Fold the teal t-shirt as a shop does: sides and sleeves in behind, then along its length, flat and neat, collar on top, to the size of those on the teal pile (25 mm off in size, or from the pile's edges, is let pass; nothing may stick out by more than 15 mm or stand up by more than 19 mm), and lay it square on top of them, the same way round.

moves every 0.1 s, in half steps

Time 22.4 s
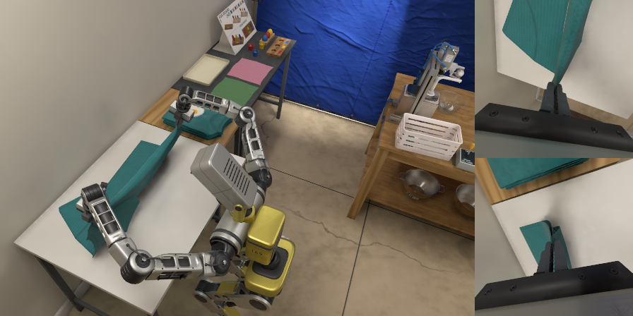C547 R436794579475596512588528460004e517765565 L372794437475596511588528460004e429763378

R524526489 L524526489
R524528489 L524528489
R525530488 L525530488
R526530486 L525530485
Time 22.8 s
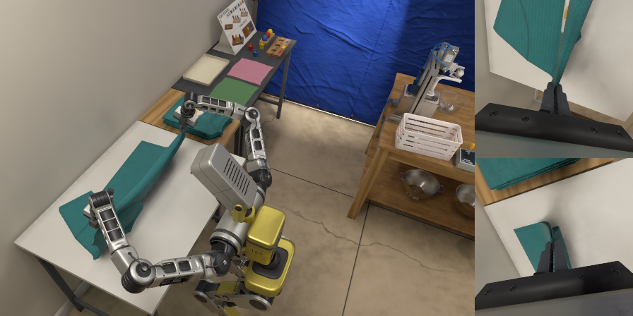C547 R441801576475596512588528460004e523768568 L377801435475596511588528460004e430765372

R528530488 L526532486
R528532488 L529532486
R529534486 L529532486
R531534485e534514507 L529532483
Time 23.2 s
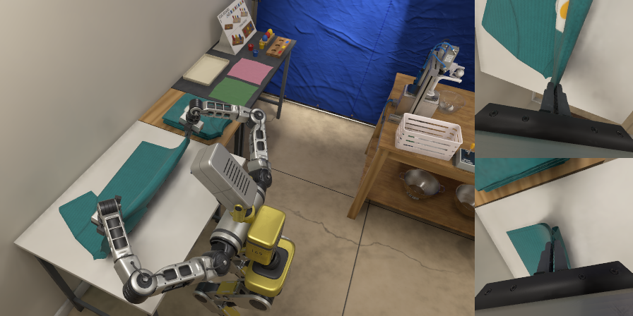C547 R447808573475596512588528460004e530772571 L383807432475596511588528460004e432769365

R531534485 L531534485
R532534483 L531534485
R533534485 L532534483
R533534485 L533534485
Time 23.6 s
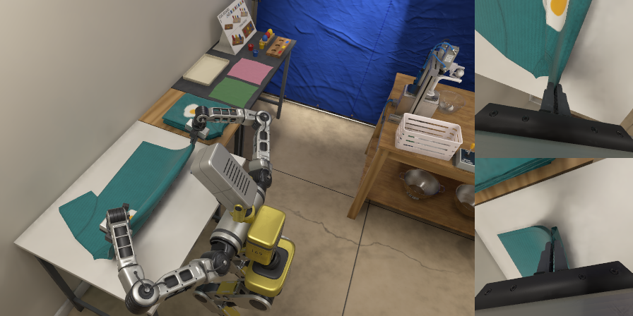C547 R454815570475596512588528460004e537777573 L390815429475596512588528460004e434773359

R533534485 L533534485
R533536485 L532536483e515516473
R532534483 L533536482
R532534483 L533534485
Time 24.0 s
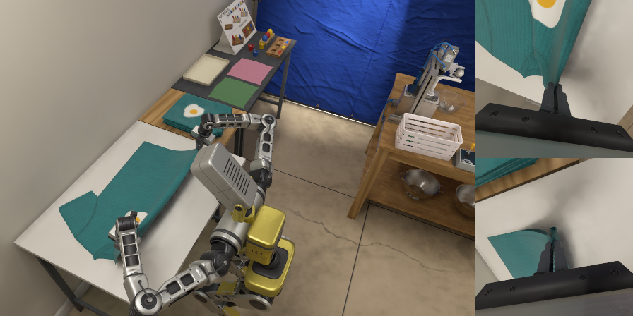C547 R461822566475596512588528460004e544782574 L397822425475596512588528460004e437777353

R533536485499500499500 L533534485499502499500
R533536485 L533534485
R533534485498500496500 L532534483499500499500
R532530486 L531532485498500496500
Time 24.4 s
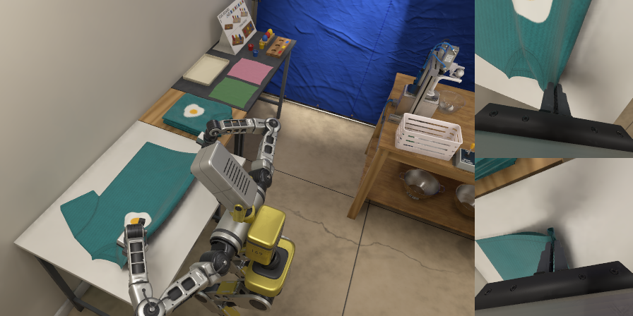C547 R468830563476597511588526460004e550789574 L404830422476596511588527460004e439782348

R520518491 L520520491
R507506496
hold
hold
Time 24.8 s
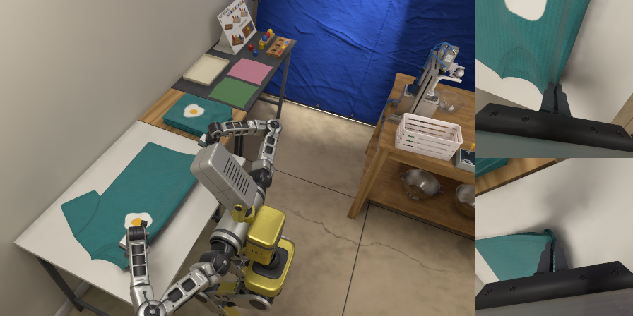C547 R470831562477597511588526460004e552791574 L406831421477597511588525459004e440784347

hold
hold
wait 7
R514512494499500499500 L514512494
R528524488 L526524486499500499500
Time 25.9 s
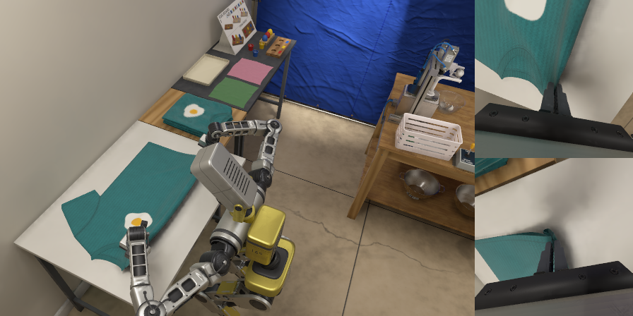C547 R471832562477597510588525460004e552792574 L407832421477597511588525459004e441784346

R533528485500500497500 L532528483
R532526486498502496500 L532524483498500496500
R531524485 L532524486
R531520485497500497500 L532522486498500496500
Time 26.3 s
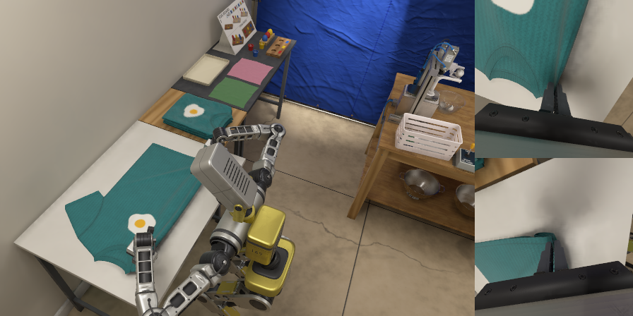C547 R478838559479597510588523459004e557798573 L413838418479597510588523459004e444789343

R529518486498500496500 L529520486
R528516488498500496500 L529516486498500496500
R528516488498500496500 L528514488
R528514488 L526514486497500497500
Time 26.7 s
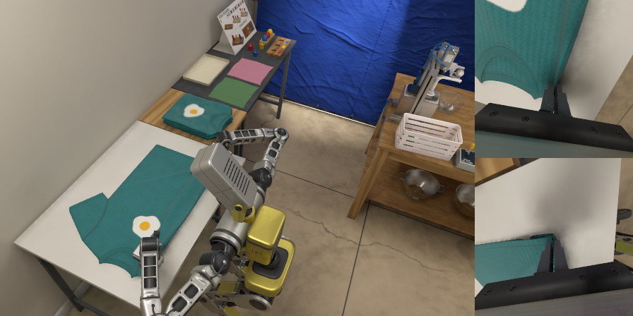C547 R484841556481598508589520459004e562802572 L420841415481598509589521459004e447793340

R527512489498500496500 L525512488497500497500
R524510489 L524510489498500496500
R521510489498500496500 L522510491498500496500
R520508491 L518508490
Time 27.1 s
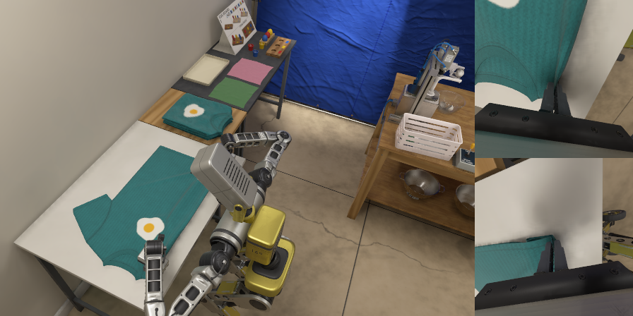C547 R489844554484598508589518459004e565806570 L425844412484598508589518459004e449796338

L511504494499500499500
R504502498 L504502498
hold
hold
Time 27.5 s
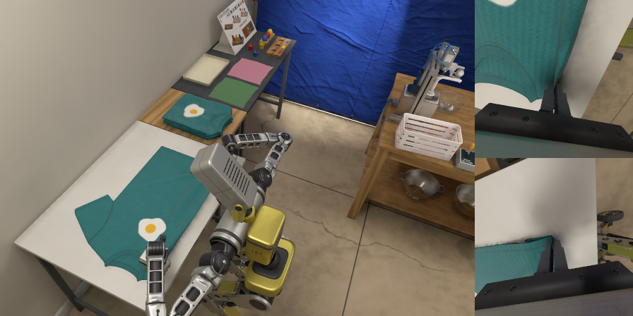C547 R491844553484598507590517459005e566807569 L426844412484598507590517459004e450797337

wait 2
R500498500500500500511 L500500500500500500512
R500498500500500500529 L500498500500500500530
R500496500499500499500 L500496500499500499500
R500496500498500496516 L500496500498500496516
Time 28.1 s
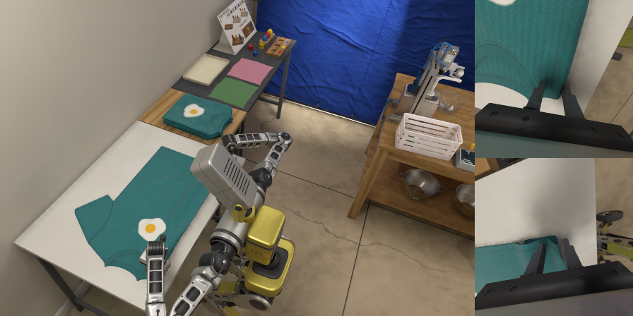C547 R491844553485599507590517459034e566807569 L426844412485599507590517459034e449796338

R500494500498500496500 L500494500498500496500
R503492500498500496512 L501492499498500496512
R503486500498500496500 L501486499498500496500
R500480500497500494500 L501480499497500494500
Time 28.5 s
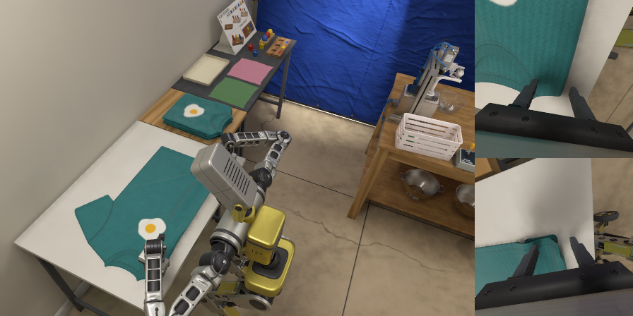C547 R491842553488599506590513459062e565805570 L426842411488599506590513459061e449795338

R497468500496500493500 L499470501497500494500
R496460502497500492500 L497458503497500492500e489468512
R494458503497500492500 L494456503497500492500
R489460506496500493500 L487460505496500493500
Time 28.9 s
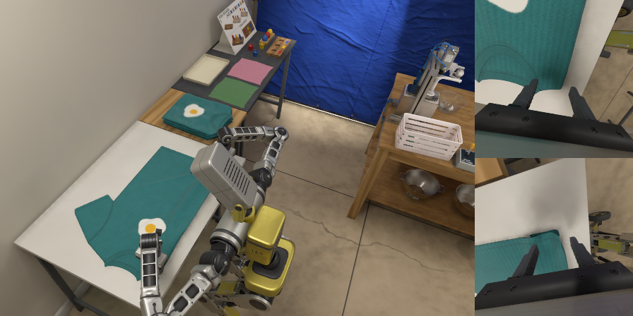C547 R490834553493600503591507458062e560799572 L426834412493600503591508459061e446790341

R480464509496500493500 L480466509496500493500
R472468512498500493500 L472468512497500492500
R465472517498500493500 L465472517497500492500
R462476517497500494500 L462476517497500494500
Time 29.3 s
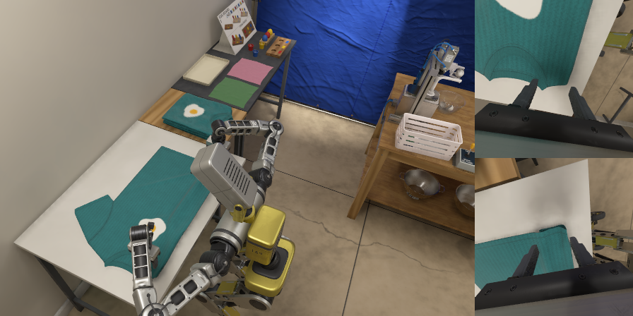C547 R485827556499600501591502458062e552792574 L420827414499600501591501459061e442783346

R475486512 L475486512
hold
R500500500500500500500
hold
